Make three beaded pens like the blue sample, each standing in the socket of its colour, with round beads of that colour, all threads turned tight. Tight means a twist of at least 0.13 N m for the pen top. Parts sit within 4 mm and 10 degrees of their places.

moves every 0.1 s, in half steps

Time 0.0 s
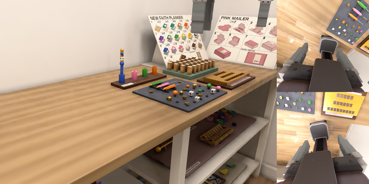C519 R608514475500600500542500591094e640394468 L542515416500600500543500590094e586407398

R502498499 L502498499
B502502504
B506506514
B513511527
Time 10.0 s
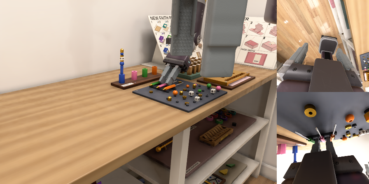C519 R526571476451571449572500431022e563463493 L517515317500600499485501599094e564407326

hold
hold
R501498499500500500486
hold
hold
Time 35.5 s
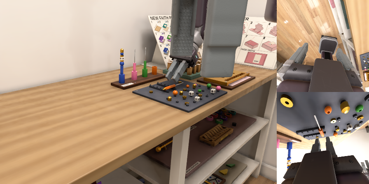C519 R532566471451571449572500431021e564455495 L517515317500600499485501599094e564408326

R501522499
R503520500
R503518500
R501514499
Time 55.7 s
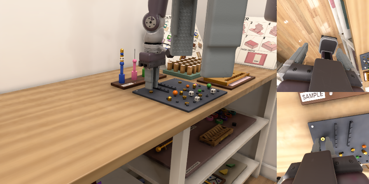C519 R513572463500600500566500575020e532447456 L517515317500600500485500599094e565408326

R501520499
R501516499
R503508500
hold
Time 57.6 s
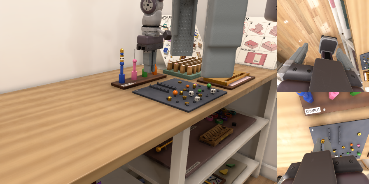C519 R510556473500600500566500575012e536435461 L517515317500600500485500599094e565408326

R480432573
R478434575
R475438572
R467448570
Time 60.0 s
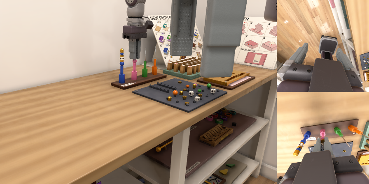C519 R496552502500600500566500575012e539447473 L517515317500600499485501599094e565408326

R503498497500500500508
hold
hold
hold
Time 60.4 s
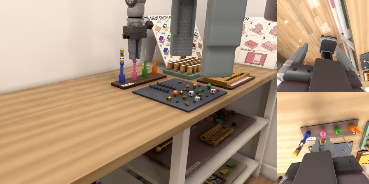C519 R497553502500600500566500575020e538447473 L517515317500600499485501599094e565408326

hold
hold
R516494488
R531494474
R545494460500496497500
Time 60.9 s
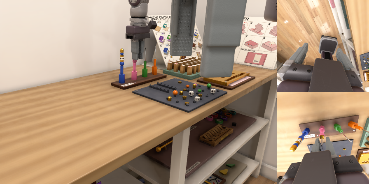C519 R501552498500600500566500575020e539443473 L517515317500600499485501599094e565408326

R553498451500490492500
R554502449499482483500
R551508452497476476500
R547512454496474475500
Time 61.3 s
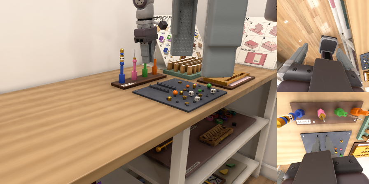C519 R510553489511599500556494583020e538438468 L517515317500600499485501599094e565408326

R547512454496472475500
R546510455497470476500
R546508455497470476500
R547508457497470476500
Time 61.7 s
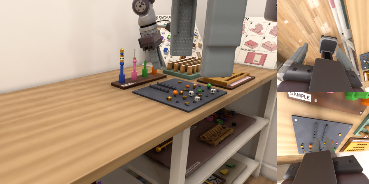C519 R521556478531595503532487594020e535440463 L517515317500600499485501599094e565408326

R543508458499472477500
R542510460499470477500
R541510461498470479500
R541508461498470479500
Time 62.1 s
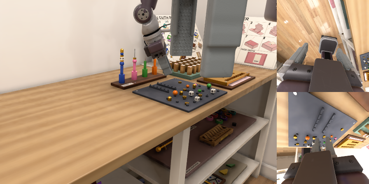C519 R530559470545589510507485599020e531443455 L517515317500600499485501599094e565408326

R539506463499468480500
R539506465498468482500
R538506467498468482500
R535506467501468482500
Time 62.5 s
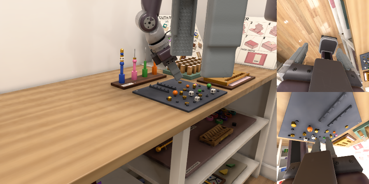C519 R538560462553582522481487597020e528446447 L517515317500600499485501599094e565408326

R534508469501468482500
R533506470499468483500
R531506472499468483500
R531506472501468484500
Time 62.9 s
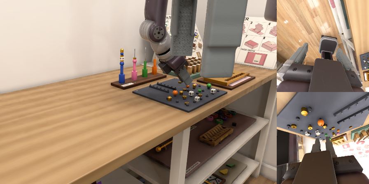C519 R545562456556575535456491589020e526451436 L517515317500600499485501599094e565408326

R528506472501468484500
R527506473501466484500
R524506476501466487500
R523504478501468487500
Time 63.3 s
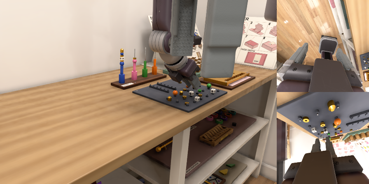C519 R550564450553568550434496575020e526455423 L517515317500600499485501599094e565408326

R523504480501472487500
R516502485501478490500
R511502491500486494500
R506500497500494497500
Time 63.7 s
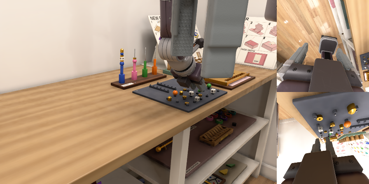C519 R553565447549564558424500565020e527458414 L517515316500600500485500599094e565408326

R503500500
hold
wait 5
R501500501
hold
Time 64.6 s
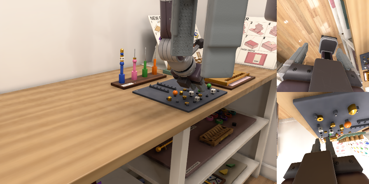C519 R553565447550564558424500565020e527458414 L517515317500600500485500599094e565408326

hold
hold
R503506500496498504500
R504516501492498509500
R504522501490500508500
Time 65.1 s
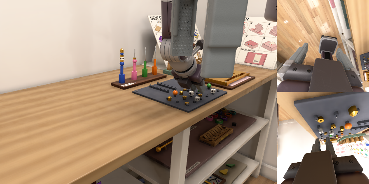C519 R553567447547567557423500564020e528458415 L517515316500600500485500599094e565408326

R503524500492500506500
R503524500
R503522500
R500514500499500501500
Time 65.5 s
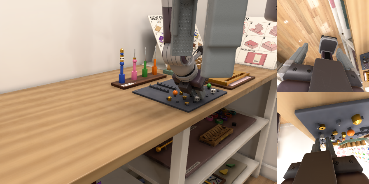C519 R553572447546570555423500564020e527462416 L517515317500600500485500599094e565408326

hold
R503498500
hold
R501498501500500500489
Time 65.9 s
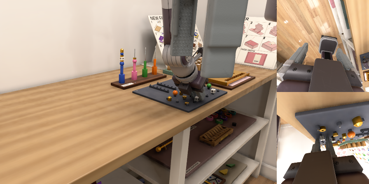C519 R554573447545571554423500564020e528462416 L517515317500600500485500599094e565408326

hold
hold
hold
hold
R503498500500500500497
R503498500500500500505
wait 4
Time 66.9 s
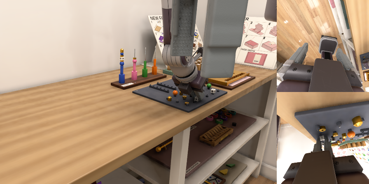C519 R553573448545571554423500564012e527462416 L517515317500600500485500599094e565408326

R500480500e493482499 Le499504499
R500462500
R500452503499508501500
R500454506496516502500
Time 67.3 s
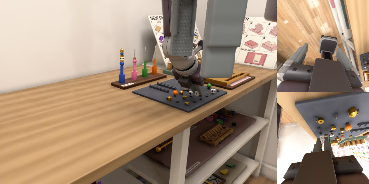C519 R553566448546572553425500566012e527455417 L517515316500600500485500599094e565408326

R496468507492524503500
R492484509490532505500
R489492509489536506500
R489494509490534508500
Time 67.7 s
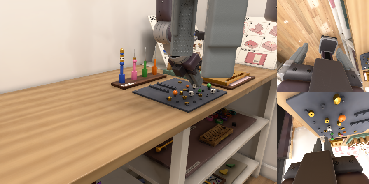C519 R552562449552576539438503578012e526448428 L517515317500600500485500599094e565408326

R488494511489534509500
R488494511491534510500
R485492511491534513500
R482492511491534513500
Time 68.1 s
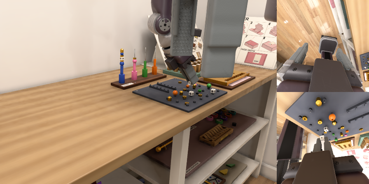C519 R548560452554583517463506593012e528444440 L517515317500600500485500599094e565408326

R484492512492534515500
R482492514492534517500
R479492514494532519500
R480492517495532520500
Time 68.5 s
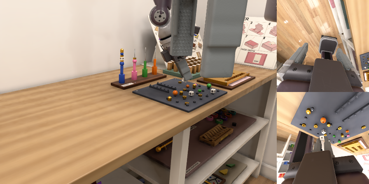C519 R543559455545589499487508599012e531439451 L517515317500600500485500599094e565408326

R478490518498530520500
R475490518501530523500
R473490521504528525500
R473488524507526525500
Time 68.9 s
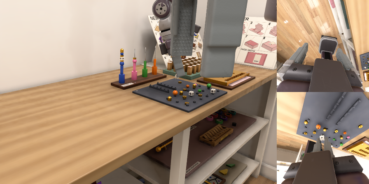C519 R538558458531595491505508600012e536434458 L517515317500600500485500599094e565408326

R473486527511524526500
R472488528513524528500
R469488528513522528500
R469486531516522528500
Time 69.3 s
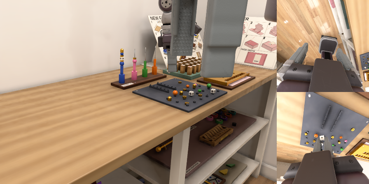C519 R531555465507600496525502597012e540429461 L517515317500600500485501599094e565408326

R470484530516522528500
R470484530514520529500
R469484531514520529500
R469484531513520531500
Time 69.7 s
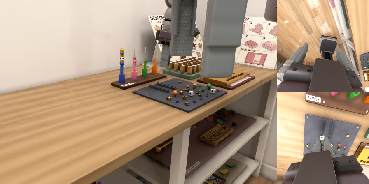C519 R524552472486599507540499592012e543426462 L517515317500600500485501599094e565408326

R470484533514520529500
R469482534514520529500
R468480536517518529500
R469480537518516530500
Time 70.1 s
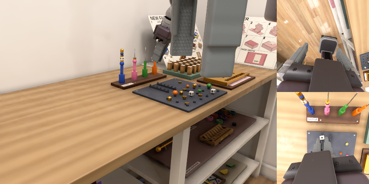C519 R516548480467592521553499585012e544426463 L517515317500600499485501599094e565408326

R469480537520516529500
R469480537520516529500
R469480537521516527500
R468478538523514526500
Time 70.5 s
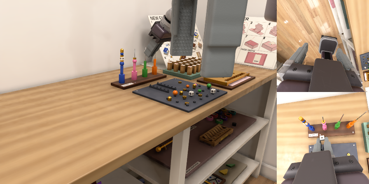C519 R509544488453579538563500578012e543429463 L517515317500600499485501599094e565408326

R460478544517510520500
R451480548509506511500
R457486542504504504500
R470490530
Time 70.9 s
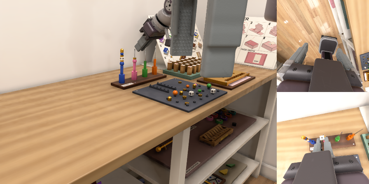C519 R499541498448571548567500574012e542432464 L517515317500600499485501599094e565408326

R487492515
R497494503
hold
hold
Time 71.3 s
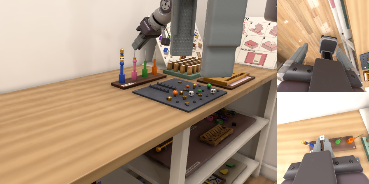C519 R497540500448571548567500574012e542432465 L517515317500600499485501599094e565408326

hold
hold
R504506498
R507512498
R506514500
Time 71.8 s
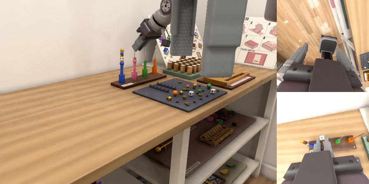C519 R498542500448571548567500574012e542433465 L517515317500600499485501599094e565408326

R504514498
R503522500
R503532500
R504536498
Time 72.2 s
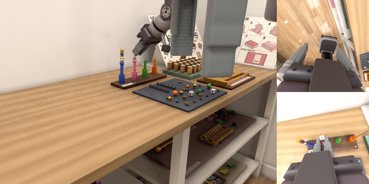C519 R498547500448571548567500574012e540438466 L517515317500600500485501599094e565408326

R501532499
R501518499
hold
hold
